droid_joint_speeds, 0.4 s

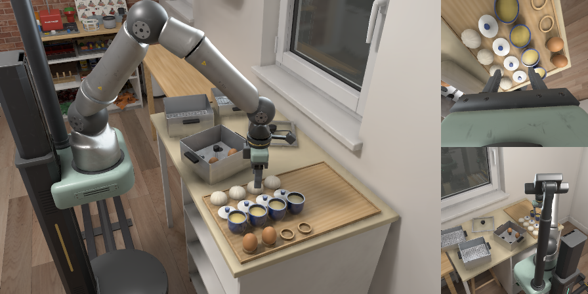R joints 43 34 13 103 -10 45 -3, 472 -284 148, 0 0 -100, -38 -92 0, 59. Torso joints 494. Base. Camera 52 -1066 837, 30 78 -55, 93 -37 -1

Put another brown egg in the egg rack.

[0.29, 0.30, -0.06, -0.42, 0.00, 0.12, -0.39, 0.47, 0.000, 0.000, 0.000, 0.000]
